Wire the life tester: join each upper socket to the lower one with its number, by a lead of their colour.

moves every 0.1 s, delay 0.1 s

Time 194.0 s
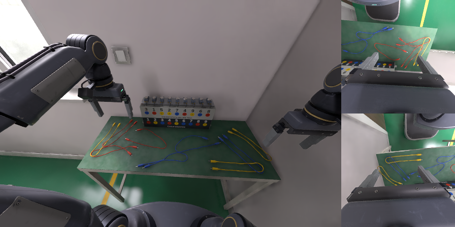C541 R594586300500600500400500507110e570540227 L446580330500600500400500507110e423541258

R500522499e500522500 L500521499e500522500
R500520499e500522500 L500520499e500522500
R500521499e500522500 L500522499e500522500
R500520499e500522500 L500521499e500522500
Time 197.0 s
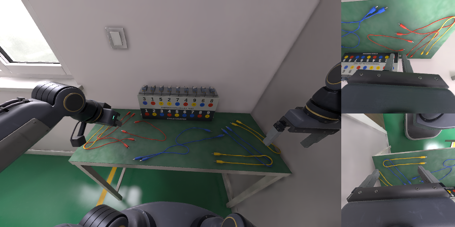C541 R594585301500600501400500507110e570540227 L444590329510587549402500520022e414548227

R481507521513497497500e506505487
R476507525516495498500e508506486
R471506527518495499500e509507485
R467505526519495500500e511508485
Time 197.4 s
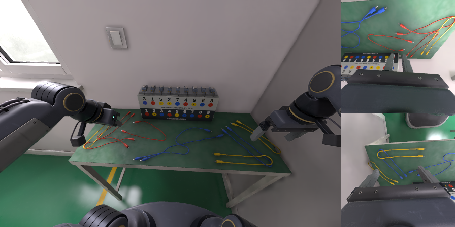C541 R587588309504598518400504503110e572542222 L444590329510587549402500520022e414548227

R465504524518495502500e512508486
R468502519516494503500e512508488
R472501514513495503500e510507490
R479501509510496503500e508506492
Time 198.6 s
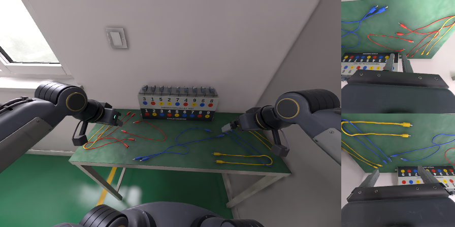C541 R567591323498588548400500495110e579546216 L444591331510587548402500520022e415548228

R496526520488519501500 L516515528490501502500
R495530524488525502500 L520519537488503503500
R494531526492532502500 L519525546488509503500
R495528525496535501500 L513529550491516503500
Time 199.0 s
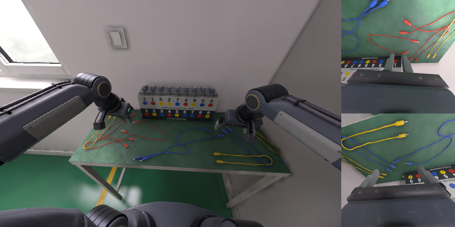C541 R565602331508594532403500525110e579542233 L451597343508594534403500524022e419542246

R496524521500537500500 L501529548497524501500
R497522519502538499460 L492527544502530498500
R498518516504538497460 L482523535507533495500
R498517514505537496460 L476520527510534492500
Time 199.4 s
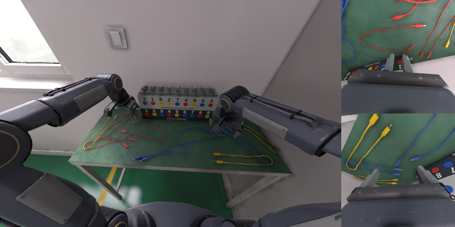C541 R564612340523594524428500570110e579542252 L451609362518595525417501556022e425542269

R499516512505534495500 L473515520511534490500
R501517510503529495460 L474513516510533489500
R505520508502520497460 L477513513508530489500
R507522505501511498460 L482515510506525490500
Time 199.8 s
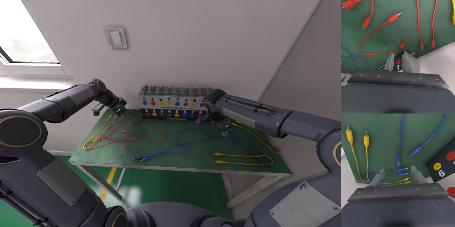C541 R564619345539591514466500594066e576544268 L441616370543587523451501587022e421547279

R507517502501505499463 L492518507504517493500
R504510500 L501522505502510496500
R502503500 L505517502
L503508500
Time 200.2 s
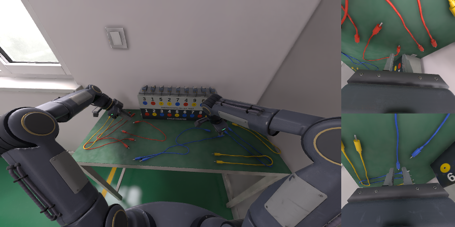C541 R566626346541590512472499596022e575545273 L438624374555582516471500596022e415554288

R501500499 L501502500
hold
L501500499
hold
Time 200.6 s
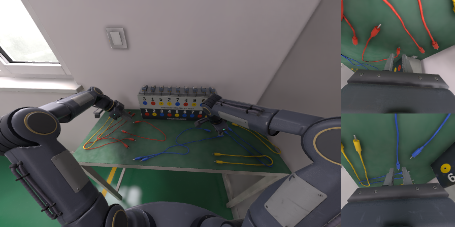C541 R566626346541590512472499596022e575545273 L439626374555582516471500596022e415555290

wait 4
R501498498 L500498498
hold
hold
L501499499
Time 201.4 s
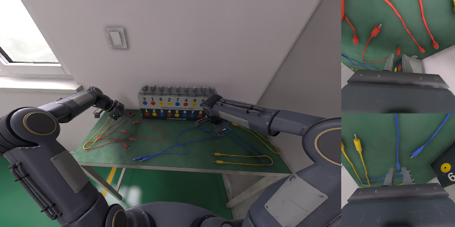C541 R567625346541590513472499596022e575545272 L439625374555582516471500596022e415554289

hold
R500500499
R501502500 L502502500
R502505500 L503505501
R505512501499501501500 L507511502
R507517501 L510516503
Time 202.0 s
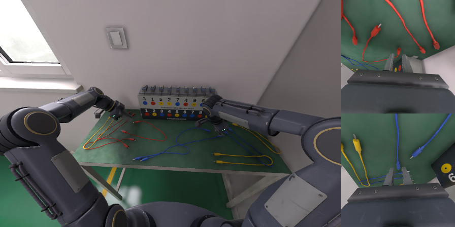C541 R567626346541590512472499596022e575545273 L439626374555582516471500596022e415554290

R508519502500501500500 L512518504
R507516501500501500500 L511515503
R505511500 L507509501
R503506500 L504506500
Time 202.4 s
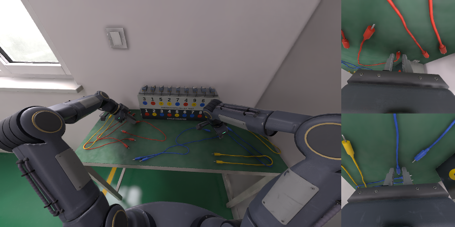C541 R570634347540591511473500596022e575546276 L443633375555582516471500596022e415556293

L502502500
R501500499
hold
R501499499500500500478 L500499499500501500478
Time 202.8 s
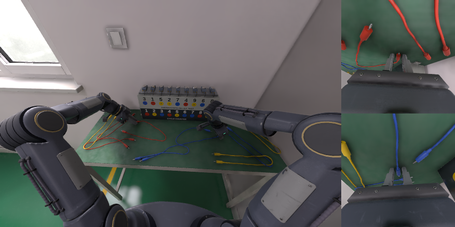C541 R570635347540591511474500597022e575547277 L445635376555582516471500596022e415557294

hold
hold
hold
hold
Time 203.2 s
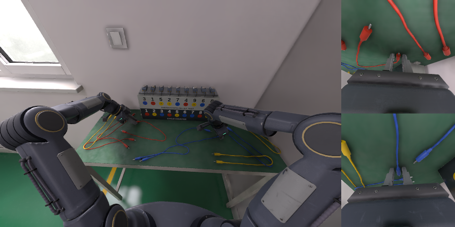C541 R570635347540591511474500597019e575547276 L444635376555582516472500596015e415557294

hold
hold
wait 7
R500497499 L500497499
R499494499 L501494499
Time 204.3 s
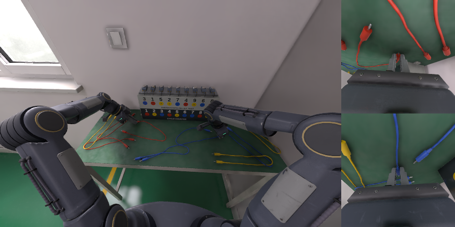C541 R570635347540591511474500597010e575547277 L444635376555582516472500596010e415557294

R497486497 L501486497501502500500
R492481492500501500500 L502480494501506500500
R479484481501503500500 L502484489500514500500
R467493470500505500500 L504492483500522500500
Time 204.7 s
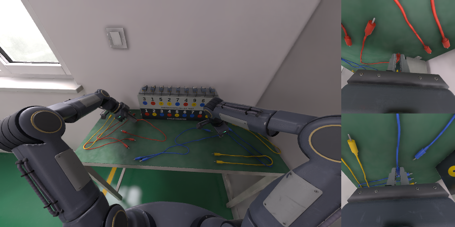C541 R568630345540591510475500597010e575546274 L445629374556582514477500597010e416556292

R457498461500507500500 L504499478500528500500
R453499458500507500500 L505500477500530500500
R453499458500507500500 L503503479499528500500
R453500458500507500500 L503506482499524500500
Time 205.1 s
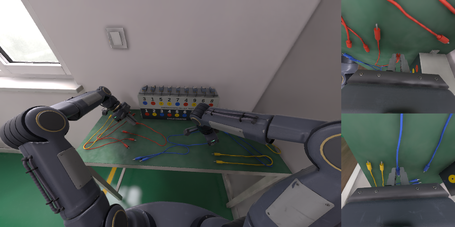C541 R550629330541591508483499599010e572543270 L446629366557582491516500599010e415558295

R460503463500506500500 L502512488500514500500
R466507468500505500500 L502516494500507500500
R480513481499503501500 L500513498
R490516491499502501500 L500507499
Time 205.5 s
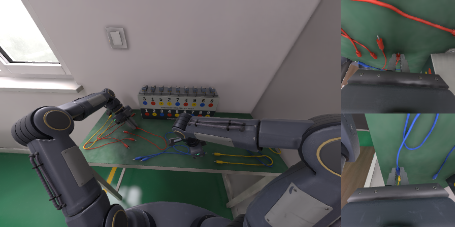C541 R535631316542590505491499600010e566542270 L447634362554582480534500594010e415561299

R498513497
R500507499 L501500499
hold
hold
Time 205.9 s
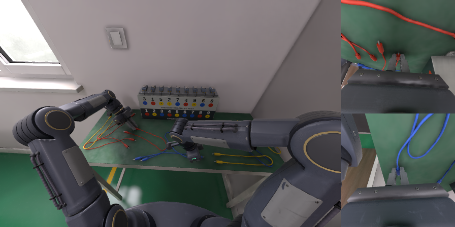C541 R533635315542591503492500600010e564543273 L447635362554582481534500594010e415562299

hold
R500500499500500500512 L501500499500500500512
hold
hold
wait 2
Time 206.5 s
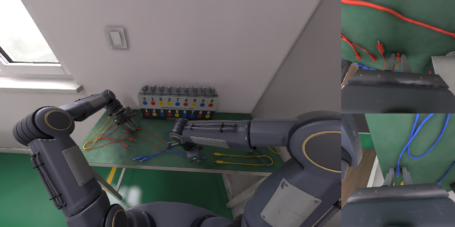C541 R533635315542591503492500600022e564543273 L447635362554582480534500594022e415562299

hold
R501498499 L500498500
R500496499 L500496500
R499488500501499500500 L499489500
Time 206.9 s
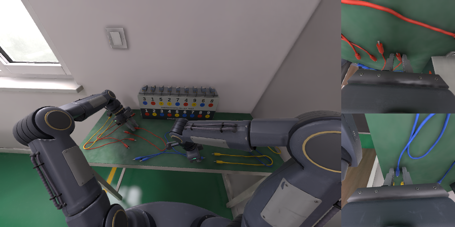C541 R533635315542591503492500600022e564543273 L447635362554582480534500594022e415562299

R498478501 L498480500
R509474506500494502500 L504472499501497502500
R526480514499486505500 L517468497502493505500
R543487522499478506500 L532465495502489508500
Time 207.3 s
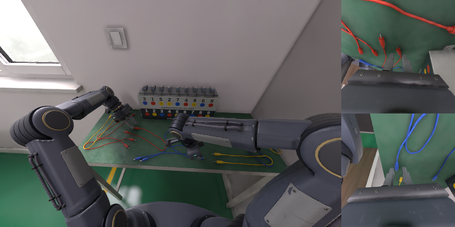C541 R534628316541591505489499599022e566542269 L447628363554582482532500595022e416560297

R551491526498472505500 L543465493502486510500
R550493527499467503500 L548467492502485510500
R546494525500463500500 L552467491502485511500
R540494522502461498500 L555470492501486510500
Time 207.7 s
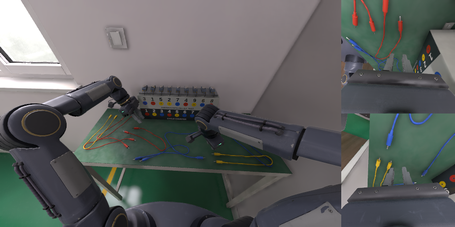C541 R552624327530594516454500589022e576541257 L462615360545589493515500599022e422550288

R536494521503460497500 L559475493501487508500
R533494520505460497500 L562482495500489505500
R529495518506461497500 L563488495500491502500
R525495516506462497500 L564494497500494499500
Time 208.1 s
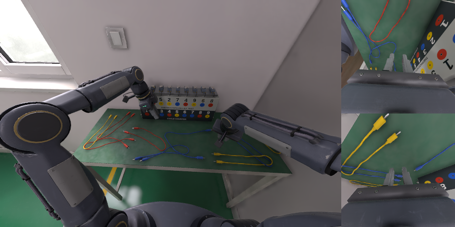C541 R567622335519592533415499552022e579541246 L485605358535594501497500600022e431546286

R522495514506464498500 L563500498500497497500
R518495512507466499500 L558507500500499496500
R516495511507468499500 L553511501501501494500
R515496510507469500500 L552514501501503492517
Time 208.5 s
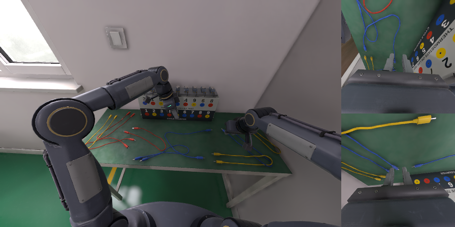C541 R577620342501589546400498504022e579541241 L511604357537593503491500600022e442548293

R515497510507469501500 L552519503501504490500
R514498510507469502500 L555524504501506488500
R509505510506475501500 L552526503501506488500
R502515510504483501500 L547526503500506490500
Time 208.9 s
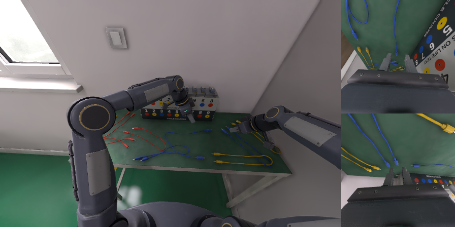C541 R583619346479584550407498463022e580542245 L532612358548588501497500600039e450553301

R498516508502492500500 L534524502500504493500
R497510504501497500500 L520522501500502496500
R497504501 L510516499
L504509499
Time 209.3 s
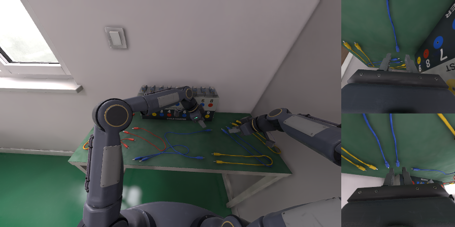C541 R584625349470582549414499449022e582543252 L548623359557582498503501600039e457560309

hold
L499501500
hold
L499500499
hold
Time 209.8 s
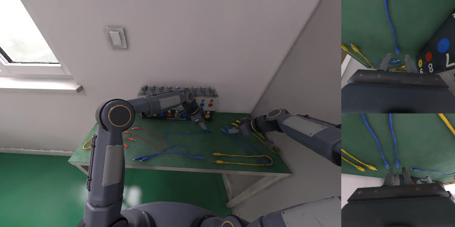C541 R584625349470582549414499448022e582543252 L549625359557582498503500600039e457561310

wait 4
R498499499 L498499499
hold
hold
hold
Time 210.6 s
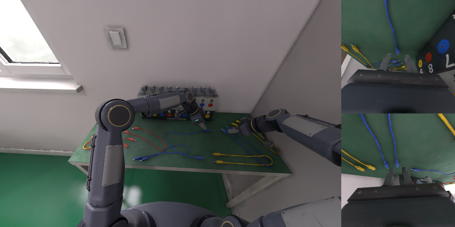C541 R583625349470582549414499448022e582543252 L549625359557582498503500600039e457561310

R499501501 L500500499500498500483
R498505503 L502502498501494500500
R496512506 L505507496501490499500
R495517508500500499500 L509512495501487499500
R495518509 L512518497500490500500
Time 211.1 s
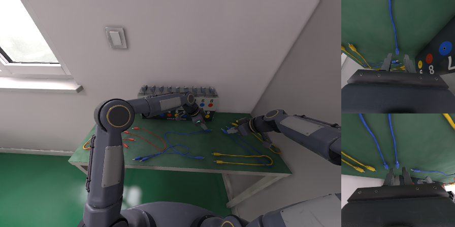C541 R583628351470582549414499448022e583543255 L550627358558582503495500600025e458559308

R495516509 L514519499
R496511506 L511516501
R497506503 L507509500
hold
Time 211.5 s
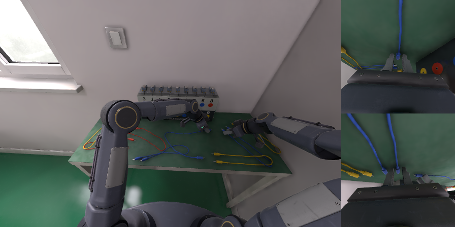C541 R581635354470582549414500448022e584545260 L555634358557582508487500599022e463560308

hold
R499499499500500500478 L499499499500500500478
hold
hold
hold
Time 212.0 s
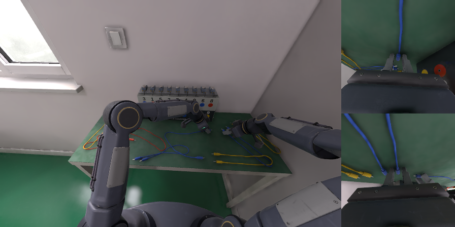C541 R581635355470582549414500448016e584545261 L556635358557582508487500599020e464561309

hold
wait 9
L499497500
L498493500
L496484499500499500500
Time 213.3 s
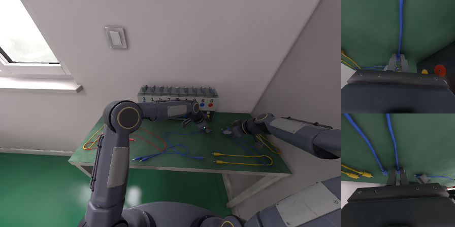C541 R581635355470582549414500448011e584545261 L556635358557582508487500599010e463561309

L493475499500497501500
L484467500500490503500
L473463502499483505500
L463461502498475507500
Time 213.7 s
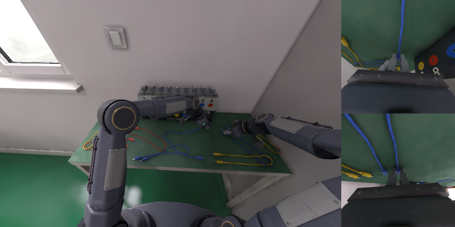C541 R581635355470582549414500448011e584545261 L553626358555583511481500598010e462556304

L456460503497470508500
L456464502496467507500
L456468502496464505500
L461478501498463503500
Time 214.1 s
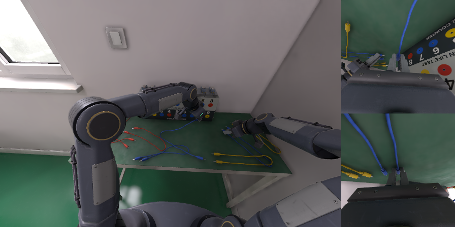C541 R581635355470582549414500448011e584545261 L537610360539588526444500583010e459546289

L466486500500463501500
L474498500503463499500
L481509501506465497500
L489518502509469497500
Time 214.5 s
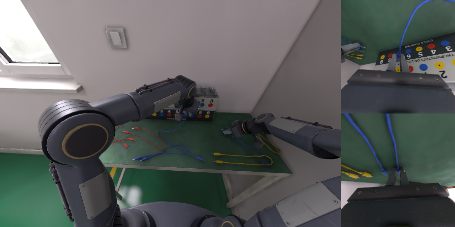C541 R581635355470582549414500448011e584545261 L523605360520589541411500545010e459541279

L494522505509473498500e530501484
L498522511507482499500
L499518516504490499500
R499499500 L498512514
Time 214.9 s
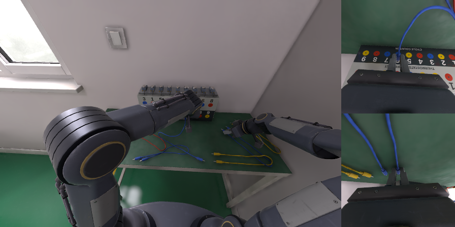C541 R581635355470582549414500448011e584545261 L520613363505583556400500509010e469541273

L499505508
L500501502
hold
hold
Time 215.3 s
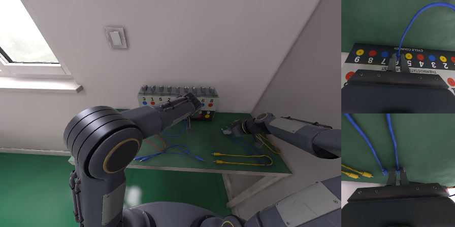C541 R581635355470582549414500448011e584545261 L520616367504582557400500506010e472543275

L499499499
hold
hold
L499502501
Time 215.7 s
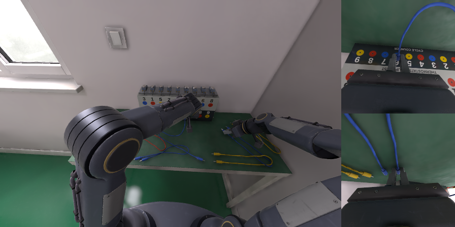C541 R581635355470582549414500448011e584545261 L520616367504582557400500506010e472543275

L500506503501500500500
L501513506
L501518508
L500516510
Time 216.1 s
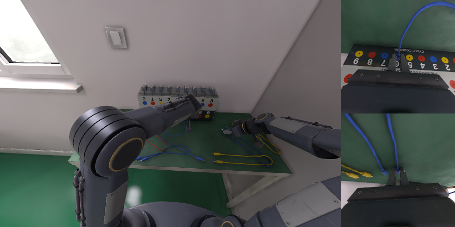C541 R581635355470582549414500448011e584545261 L521619369503582557400500506010e474544276

L500511512
L501505513501500500500
L500502514502500500500
L500499515503500499500
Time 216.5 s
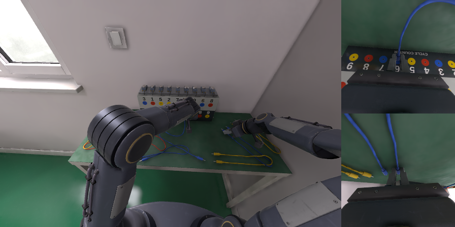C541 R581635355470582549414500448011e584545261 L521624373503582558400500506010e477546281

L500497517504501499500
L501497516505501499500
L501497515
L500497509503500499500
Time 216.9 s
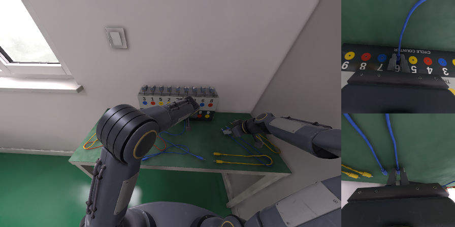C541 R581635355470582549414500448011e584545262 L522625378503581559400499506010e479548284

L500497505501500499500
L500497501500500499500
L500497498499500499500
L500497497
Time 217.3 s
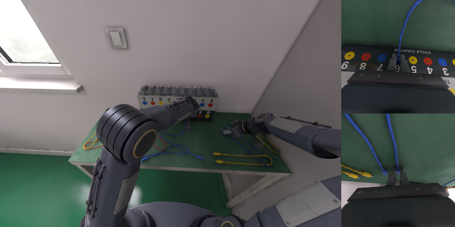C541 R581635355470582549414500448011e584545261 L521625377503582558400500506010e478548284

hold
hold
L500497498500501500512
hold
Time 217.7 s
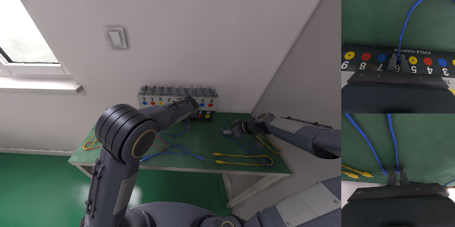C541 R581635355470582549414500448011e584545261 L521625377503582557400500506010e478548283

hold
hold
hold
hold
